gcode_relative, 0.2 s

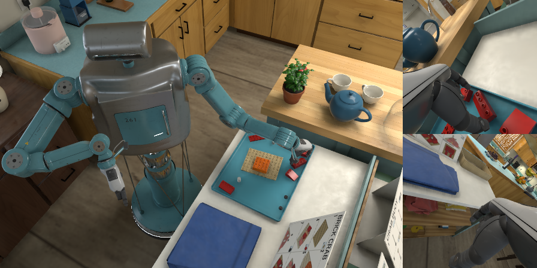R 352 -122 983, 0 0 -100, 99 16 0, 54, tips 15 0 124, 16 95 125, 6 43 74. L 288 634 877, 0 -1 -100, 29 -96 1, 48, tips 15 -4 124, 15 -89 126, 6 -44 74. Base. Camera 1050 115 2130, -62 8 -78, 19 98 -6

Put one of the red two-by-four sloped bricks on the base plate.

T1 G91 G1 X0.0 Y0.0 Z0.0 A0.0 B0.0 C0.0 S55.0
T2 G91 G1 X0.5 Y0.8 Z-1.0 A0.0 B0.0 C0.0 S47.4
